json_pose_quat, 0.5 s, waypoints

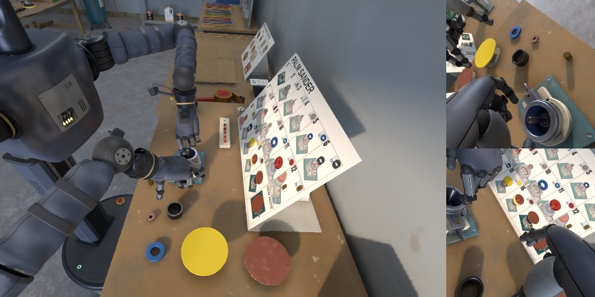R 465 -93 149, 12 2 -99, 71 69 10, 96, tips 15 -12 123, 24 105 124, 6 106 125, -10 40 66, -21 39 60. L 419 103 110, 10 15 -98, -19 97 13, 38, tips 15 -10 114, 15 -83 115, 6 -43 74, -10 -41 66, -21 -39 60. Base. Camera 624 -430 656, -10 70 -70, 98 20 6
{"right": {"position": [0.465, -0.093, 0.149], "rotation": [0.052, 0.390, 0.919, 0.031], "gripper": 0.096, "thumb": [0.015, -0.012, 0.123], "index": [0.024, 0.105, 0.124], "middle": [0.006, 0.106, 0.125], "ring": [-0.010, 0.040, 0.066], "little": [-0.021, 0.039, 0.060]}, "left": {"position": [0.419, 0.103, 0.110], "rotation": [0.056, -0.090, 0.992, 0.072], "gripper": 0.038, "thumb": [0.015, -0.010, 0.114], "index": [0.015, -0.083, 0.115], "middle": [0.006, -0.043, 0.074], "ring": [-0.010, -0.041, 0.066], "little": [-0.021, -0.039, 0.060]}, "base": [0.000, 0.000, 0.000]}

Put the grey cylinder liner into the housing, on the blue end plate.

{"right": {"position": [0.441, -0.098, 0.142], "rotation": [0.000, 0.422, 0.906, 0.000], "index": [0.023, 0.106, 0.124], "ring": [-0.010, 0.041, 0.066]}, "left": {"thumb": [0.015, -0.011, 0.114], "index": [0.015, -0.084, 0.115], "middle": [0.006, -0.043, 0.073], "little": [-0.022, -0.040, 0.059]}, "base": [0.001, 0.000, 0.000]}
